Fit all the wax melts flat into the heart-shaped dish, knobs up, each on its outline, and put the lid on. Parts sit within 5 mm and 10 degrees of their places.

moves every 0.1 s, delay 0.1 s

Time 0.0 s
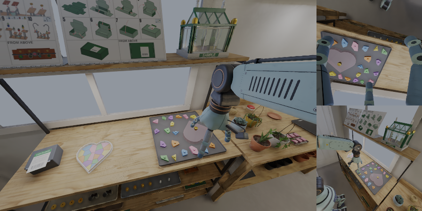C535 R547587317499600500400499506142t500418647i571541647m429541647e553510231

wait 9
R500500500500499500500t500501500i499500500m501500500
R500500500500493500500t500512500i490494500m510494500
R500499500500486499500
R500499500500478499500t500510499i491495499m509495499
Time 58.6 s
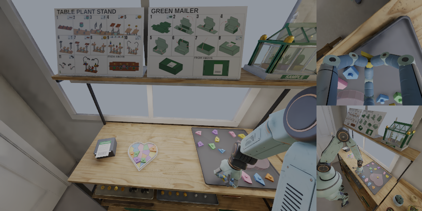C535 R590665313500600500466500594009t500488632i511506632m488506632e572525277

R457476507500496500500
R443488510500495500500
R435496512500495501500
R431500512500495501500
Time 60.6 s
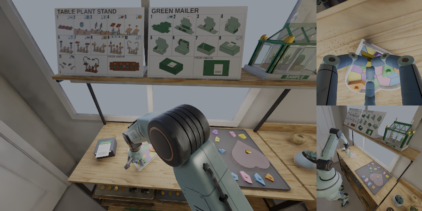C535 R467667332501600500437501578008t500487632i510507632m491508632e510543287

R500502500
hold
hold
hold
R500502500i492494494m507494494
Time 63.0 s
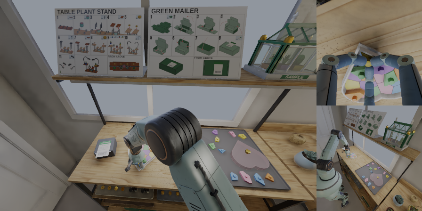C535 R467674332500600500438500579010t500485633i510506633m490507632e508547289

R500496500t500490500i510505500m490505500
R501489500t500490500i510505500m490505500
R505478501500501500500t500495500i507504500m493503500
R513471504m497501500
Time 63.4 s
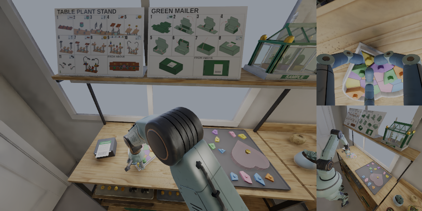C535 R468670332500600500438500579030t500476633i519511632m481511632e510544287

R527476509500502500500
R541486513500504500500
R553493518500505500500
R562498520500505500500
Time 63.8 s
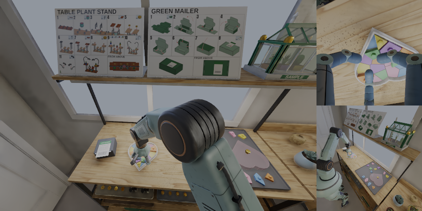C535 R481662337500600500442499581032t500476633i521512632m479512632e521537287

R566500521500505499500
R566500521500505499500
R565500522500505500500
R566500522500506499500
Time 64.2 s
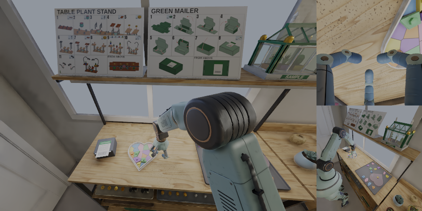C535 R510661347499600500448499586032t500476633i521512632m479512632e535535291

R566500521500506499500
R566500521500505499500
R566500522500505499500
R567500522500505499500
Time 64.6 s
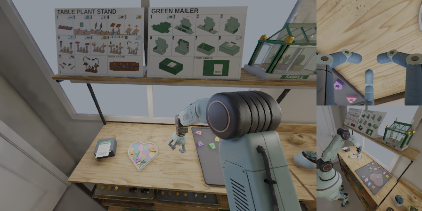C535 R539661356500600500456500590032t500476633i521512632m479512632e549537296

R566500521500505499500
R565500521500506499500
R566500521501506499500
R566500522501505499500
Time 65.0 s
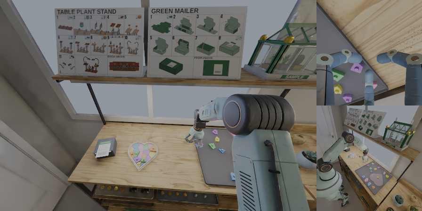C535 R568661366500600500463500593032t500476633i521512632m479512632e563543300

R565500522500505500500
R565501521500506500500
R562502520500505499500
R559505519501505499500
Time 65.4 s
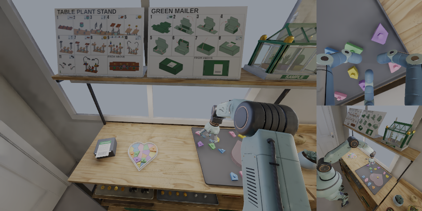C535 R597661376499600500471500596032t500476633i521512632m479512632e577555305

R546511515501504499500
R532515511
R517513507500501499500
R506509503
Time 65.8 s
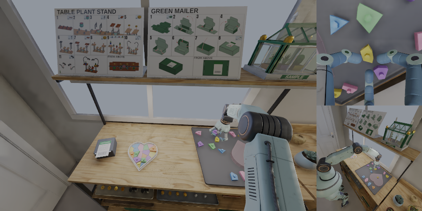C535 R615666382500600500475500597032t500476633i521512632m479512632e585567309

hold
hold
R500500500
R500500500
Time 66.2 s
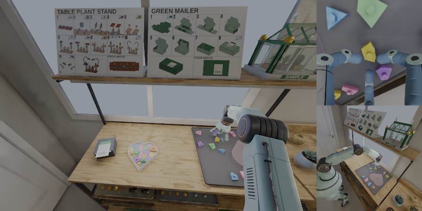C535 R616668382500600500476500597032t500476633i521512632m479512632e585568309

Rt500506500i496498500m504498500
R499503499
R499507497i496498500
R499511497t500504500i496498500m504498500
R499513499i496498500m504498500
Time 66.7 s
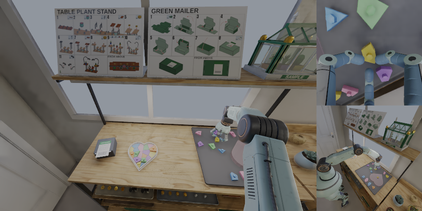C535 R616670381500600500476500597023t500482633i517510632m483510632e585568310

R499512500t500503500i496497500m504498500
R500509500t500504500i496497500m504498500
R500505500t500504499i496497500m504498500
Rt500504500i496498500m504498500
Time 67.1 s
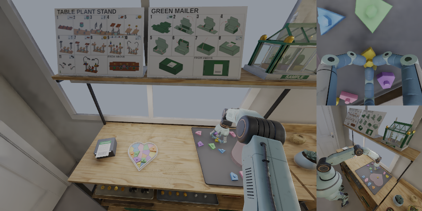C535 R615674381500600500476500597013t500486633i513507633m487508632e586571310

Rt500500499i499500500m501500500
Rt500502498i496498497m503498497
Rt500505496i493496494m507496494
Rt500506496i491495494m509495494
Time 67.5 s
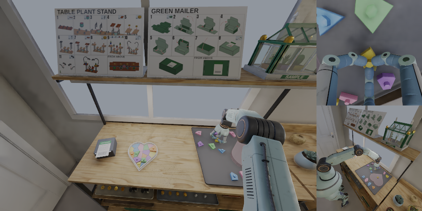C535 R615675381500600500476500597010t500487632i511506632m488507632e586571310

hold
Ri492496495m508496495
R500499500
R500495500
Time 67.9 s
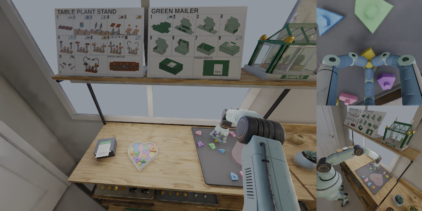C535 R615674381500600500476500597009t500488632i511506632m489506632e586570310

R499489499
R494478499500499500500
R486468498500498500500
R470468496500497500500
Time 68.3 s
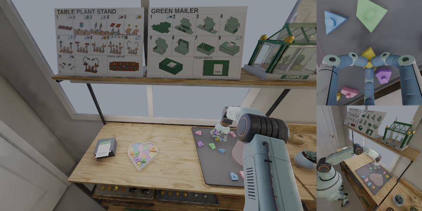C535 R612666381500600500474500597009t500488632i511506632m489506632e583564308

R454476494500496500500
R440487493500495500500
R432496492500495500500
R427500491499494501500
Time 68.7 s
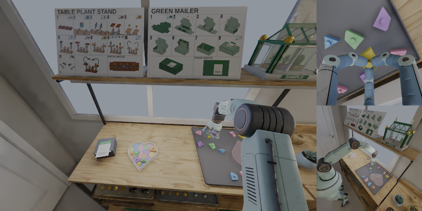C535 R588659377501600501468499595009t500488632i511506632m489506632e570551305

R427500491499494501500
R426500491500494501500
R427500491500494500500
R427500491500494500500
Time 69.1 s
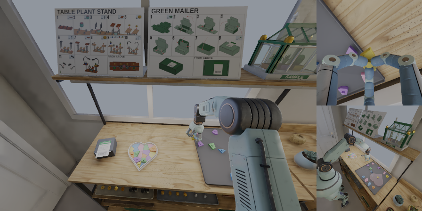C535 R555659373501600500459500591009t500488632i511506632m489506632e554545302

R427500491500494501500
R426500491499494501500
R426500491499494501500
R426500491500494501500
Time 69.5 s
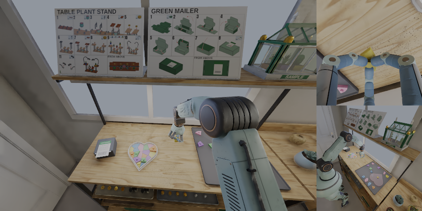C535 R523659369501600500451500587009t500488632i511506632m489506632e539544300

R426500491500493501500
R426500491500493501500
R426500491500494501500
R427500491500494500500
